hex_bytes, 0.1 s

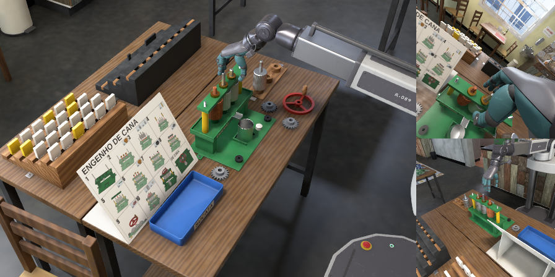R 72 1004 1319, -3 100 -6, -87 0 50, 60, tips 15 10 122, 21 86 123, 4 85 123, -13 86 120, -28 86 105. Base. Camera 1324, 0 70 71, 100 0 0

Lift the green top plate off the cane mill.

7728928348008008005B6800800800800800800800800800800800800800800800800800800
